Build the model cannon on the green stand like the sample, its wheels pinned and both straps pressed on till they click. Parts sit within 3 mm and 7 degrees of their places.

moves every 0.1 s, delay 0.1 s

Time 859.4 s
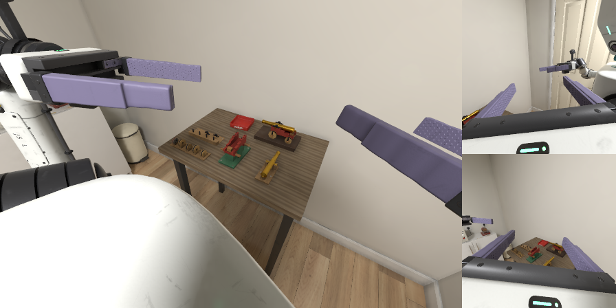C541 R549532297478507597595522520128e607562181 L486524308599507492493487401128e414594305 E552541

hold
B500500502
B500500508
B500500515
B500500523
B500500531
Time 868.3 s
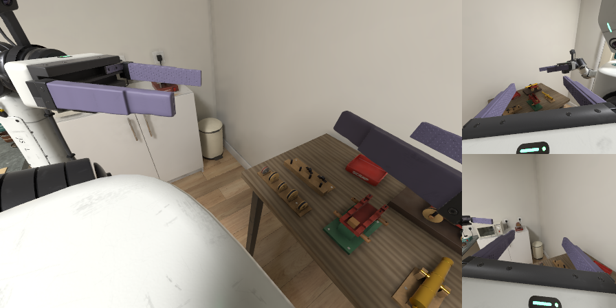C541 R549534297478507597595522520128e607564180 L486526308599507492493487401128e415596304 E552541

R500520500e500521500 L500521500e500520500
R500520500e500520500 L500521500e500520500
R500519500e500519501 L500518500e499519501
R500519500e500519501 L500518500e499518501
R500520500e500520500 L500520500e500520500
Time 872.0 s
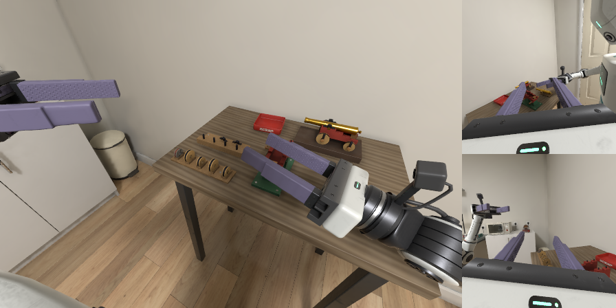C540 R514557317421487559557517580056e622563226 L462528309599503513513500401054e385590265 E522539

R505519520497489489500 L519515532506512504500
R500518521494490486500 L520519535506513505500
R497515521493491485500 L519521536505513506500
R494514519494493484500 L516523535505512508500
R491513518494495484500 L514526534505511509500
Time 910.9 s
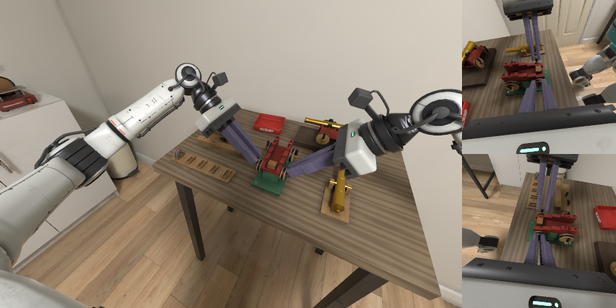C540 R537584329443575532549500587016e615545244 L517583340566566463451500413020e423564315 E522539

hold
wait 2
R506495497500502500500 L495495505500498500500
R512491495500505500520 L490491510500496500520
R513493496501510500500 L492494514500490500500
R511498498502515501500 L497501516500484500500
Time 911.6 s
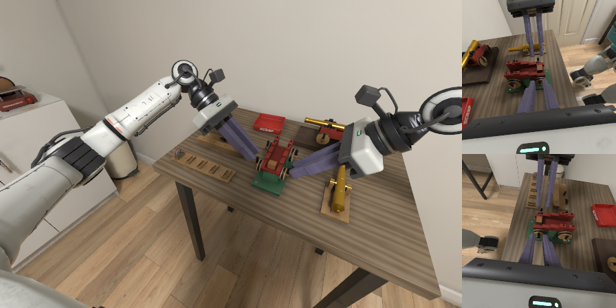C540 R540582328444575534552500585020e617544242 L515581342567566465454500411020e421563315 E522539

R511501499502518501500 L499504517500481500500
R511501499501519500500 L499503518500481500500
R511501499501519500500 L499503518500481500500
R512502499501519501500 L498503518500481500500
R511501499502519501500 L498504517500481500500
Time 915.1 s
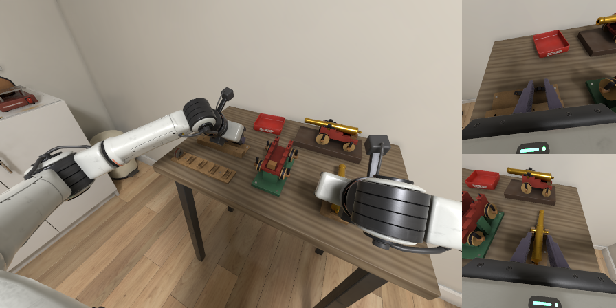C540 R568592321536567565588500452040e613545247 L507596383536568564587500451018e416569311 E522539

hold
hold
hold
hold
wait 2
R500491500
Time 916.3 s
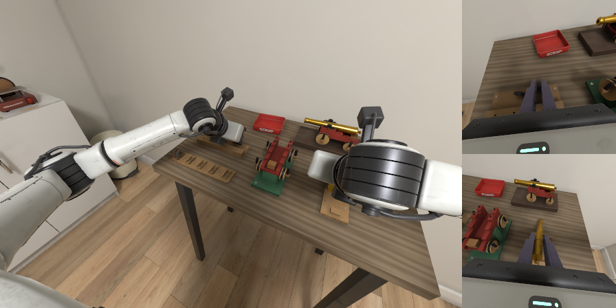C540 R562582325536568564587500451023e609541252 L507596383536568564587500451013e416569311 E522539

R465473525
R464477526
R462483526
R463489525
R468492522
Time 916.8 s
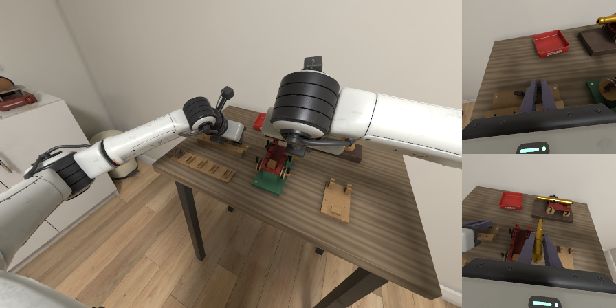C540 R542570339536568564587500451023e589532266 L507595383536568564587500451013e416569311 E522539

R475495518502500500500
R478502513
R487509507
R502506501
hold
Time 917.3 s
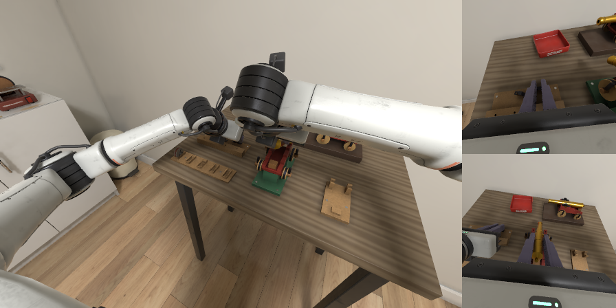C540 R533570346536567565587500451023e576532271 L507595383536568564587500451013e416569311 E522539

hold
hold
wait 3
R500500499500499499500
R500501500501498498500
R500502500502498498500
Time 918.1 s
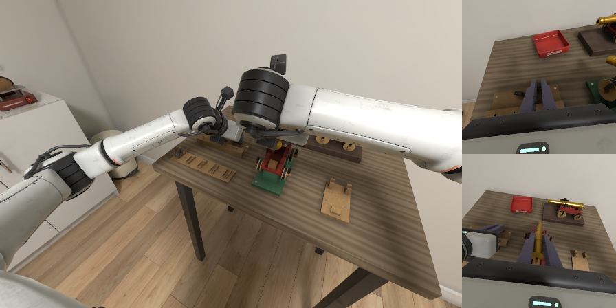C540 R533570346536566566588501452023e577532271 L507595383536568564587500451013e416569311 E522539

R500502499504498498500
R499502498506499497500e500498500
R499502498508500496500e499496500
R498503498508500495500e496490500
R498504498508499495500e494487500
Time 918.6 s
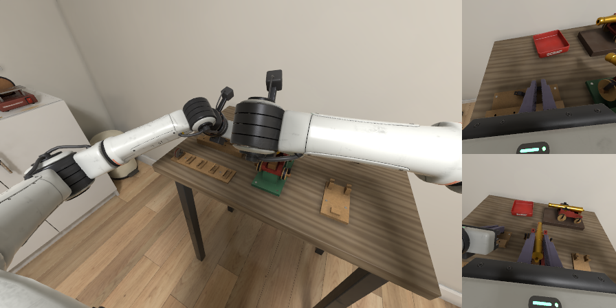C540 R533572346538556573589501454023e578532270 L507596383536568564587500451013e416569311 E522539

R499504498509500495500e493487500
R499504498509500495500e489488501
R499504498508500494500e488488501
R500504498507500495500e486489501
R500504499506500496500e487491501
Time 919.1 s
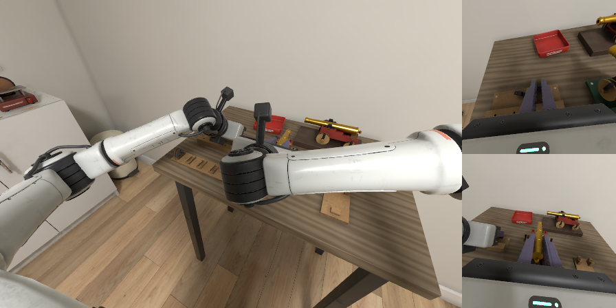C540 R533574345543537583589500454023e573526271 L507596383536568564587500451013e416569311 E522539

R500503499504500497500e489494501
R500502499503500497500e491496501
R499502499502500498500e491497501
Re494497500
hold
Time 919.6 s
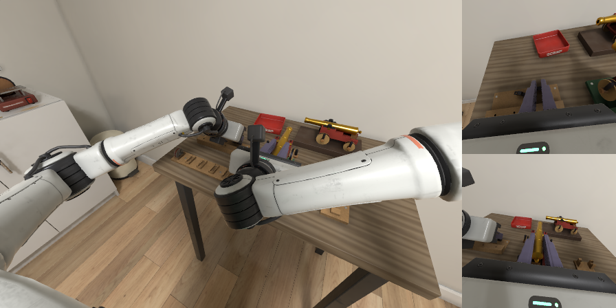C540 R533574345544525586589500454023e567522271 L507596383536568564587500451013e416569311 E522539

hold
R500502500499500500500
R500503500499500500513
hold
hold
hold
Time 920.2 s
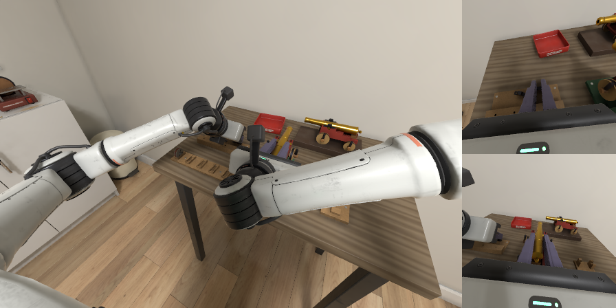C540 R533575345544526586589500454034e567522271 L507596383536568564587500451013e416569311 E522539

hold
hold
R498491496 L504492497500504500500
R499483492499499500514e503481494 L508485494500509500500
R508483488494495502500e521474487 L511481491500514500500
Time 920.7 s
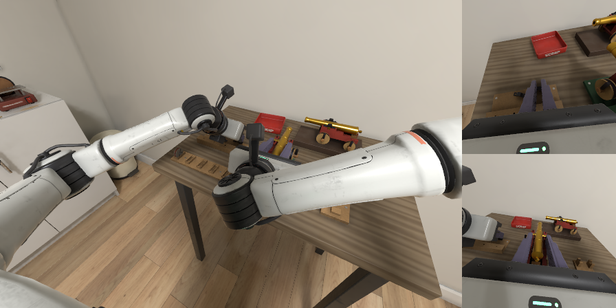C540 R532572343544526586589499454036e567521271 L508593382539568563585500447013e415568311 E522539

R519487485489491503500e544474478 L514482488500517500500
R525490483487489504500 L516483487500518500500
R526492482486488504500 L516482487500519500500
R527495482486488503500 L516482487499519500500
R527498481487488503500e551493457 L516482486500519500500
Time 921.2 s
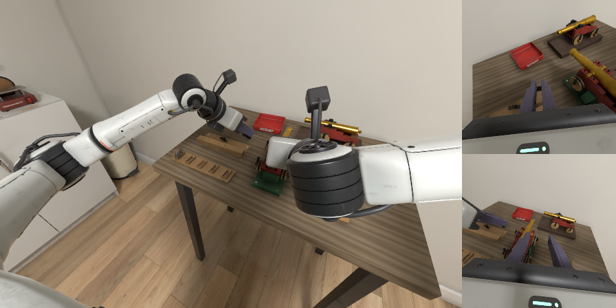C540 R543566335526547584596497472050e590509258 L516584376557568546563500422013e414564312 E522539

R527500481486488504500e547497454 L515483485500519500500
R526501481487488504500e541501453 L514483486500519500500
R521501484490490503500 L514483486500519500500
R515501488492494502500 L514483486500518500500
R508501494495497501500 L514483486500518500500
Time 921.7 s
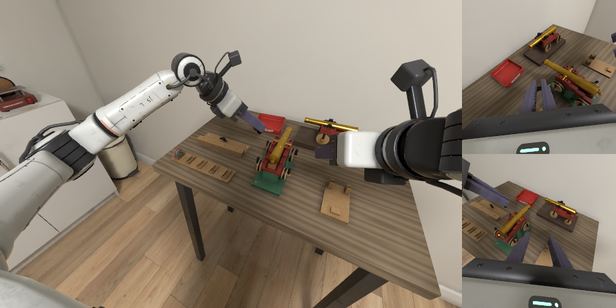C540 R556567325505566575600499494050e613508234 L524574368570568523531500405013e418559315 E522539

R503501499 L514484485500519500500
L514486485500519500500
L514490485500518500500
L514494484500518500500
L515497483500518500500
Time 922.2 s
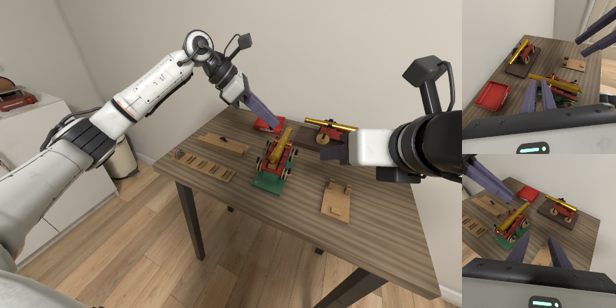C540 R558567324504568573600500495050e615509231 L532567359573568497496500400013e429555318 E522539

L516501483500518500500
L516504482500519500500
L516506482500519500500
L515508484500517500500
L511509488501511501500
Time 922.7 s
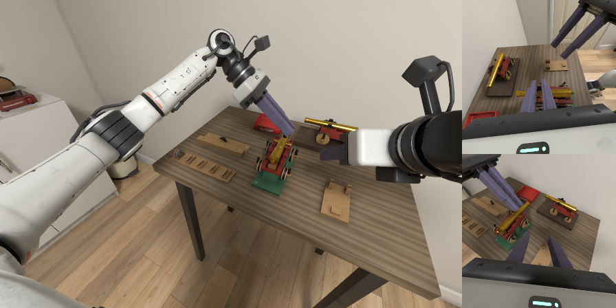C540 R558567324504568573600500495050e615509231 L541568349568567471461500408013e444552320 E522539

L505509494501506501500
L501505498
hold
L500500500
hold
hold
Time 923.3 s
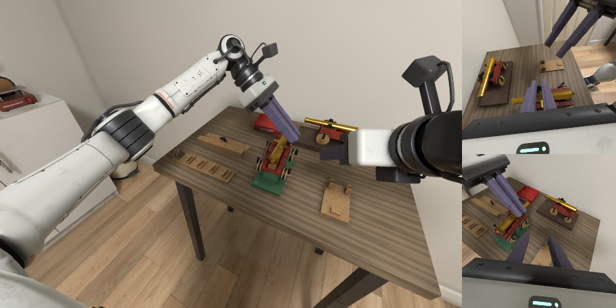C540 R558567324504568573600500495050e615509231 L543571347565568466454500411013e450551320 E522539

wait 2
L501501501
L501503501
L501504500
L500504500
L500504500
L500504500
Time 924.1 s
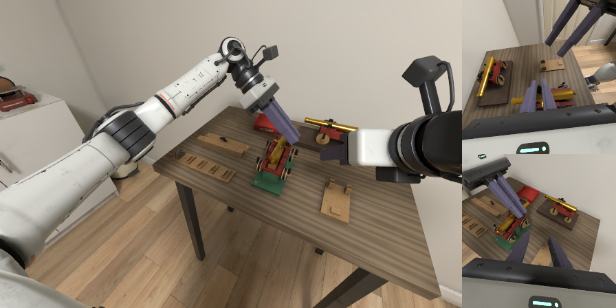C540 R558567324504568573600500495050e615509231 L543572347565568466453500411013e450552320 E522539

hold
L500501500
hold
L500501500499500500500
hold
hold
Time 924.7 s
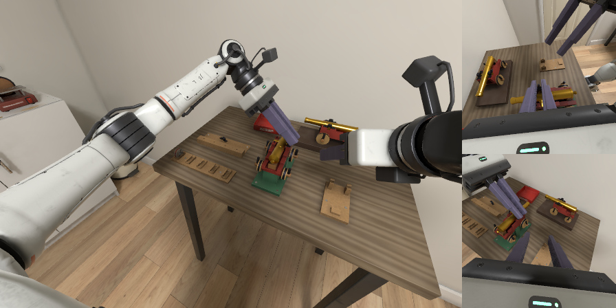C540 R558567324504568573600500495050e615509231 L543573347565568466454500411013e450553320 E522539

L500505500
L500509500
L500513500
L500516500
L500516501500500502500
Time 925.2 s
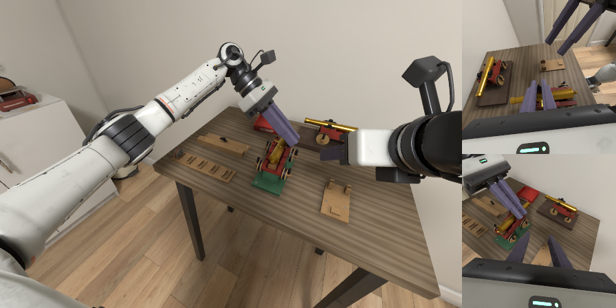C539 R558567324504568574600500495050e616509231 L543574347566567466454501411013e449554320 E522539

L500515501
L500511501
L500507501
L500502501
L500498501
hold
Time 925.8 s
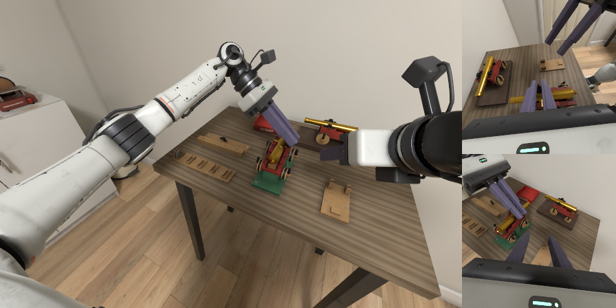C540 R558567324504568573600500495050e615509231 L543574347566567465453500412013e449553320 E522539

L500497500
hold
hold
hold
L500498500500500500513
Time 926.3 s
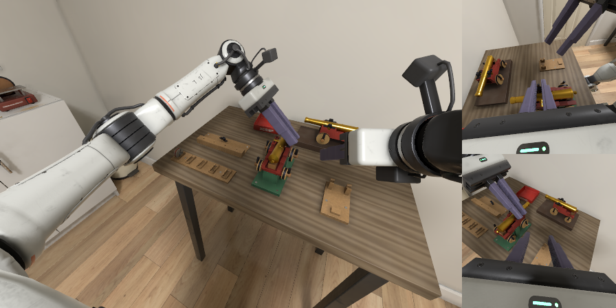C540 R558567324504568573600500495050e615509231 L543574347565568466454500411013e450552319 E522539

hold
L501498500
hold
L500502500500500500500
hold
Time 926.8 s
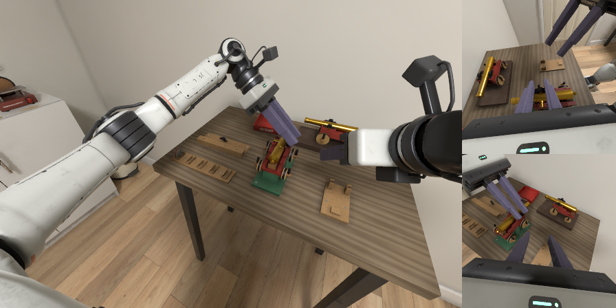C540 R558567324504568573600500495050e615509231 L543573347565568466453500411026e450552320 E522539

hold
hold
L494493504500498500500
L489486508500495500514
L483487514500490500500
